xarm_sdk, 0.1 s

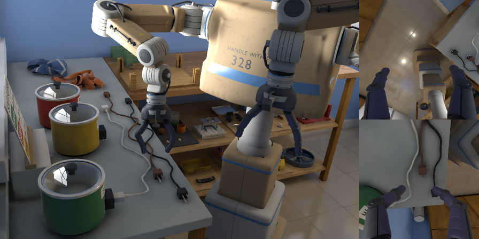R 326 -234 113, 17 13 -98, -61 79 -1, 57, tips 0 -37 146, 0 36 146. L 393 115 288, 0 0 -100, 0 -100 0, 126, tips 0 75 146, 0 -74 147. Base. Camera 1220 263 738, -81 -38 -45, -45 89 6
right.set_servo_cartesian([325.5, -234.3, 113.4, -179.7, 12.4, -142.5])
right.set_gripper_position(385)
right.move_thumb(0.0, -37.2, 145.8)
right.move_index(0.0, 36.5, 146.4)
left.set_servo_cartesian([392.7, 114.6, 288.0, -179.9, 0.1, 0.0])
left.set_gripper_position(850)
left.move_thumb(0.0, 74.6, 146.0)
left.move_index(0.0, -74.1, 146.5)
base.move(0.0, 0.0, 0.0)

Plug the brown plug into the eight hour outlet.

right.set_servo_cartesian([307.6, -235.5, 97.8, -180.0, 13.7, -134.2])
right.set_gripper_position(388)
right.move_thumb(0.0, -37.4, 145.8)
right.move_index(0.0, 36.8, 146.4)
left.set_servo_cartesian([392.6, 114.0, 287.9, -180.0, 0.2, 0.0])
